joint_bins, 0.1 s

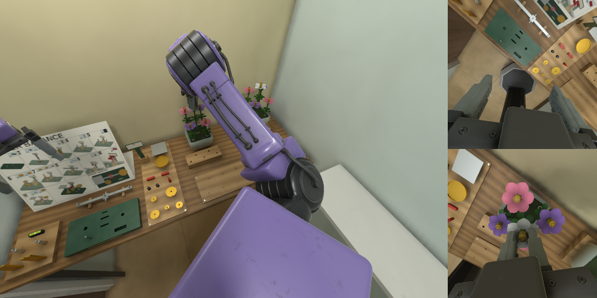R joints 125 5 -40 69 58 -74 -38, 573 -495 256, 9 2 -100, 22 -98 0, 21. L joints 141 -7 29 62 16 -96 58, 565 38 405, 0 0 -100, 0 -100 0, 94. Torso joints 828. Base. Head -55 52. Camera 93 -62 729, 35 -50 -79, -82 -58 0

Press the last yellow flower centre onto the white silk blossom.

128 128 128 128 128 128 128 62 128 128 128 128 128 128 128 255 128 128 128 128 128 128
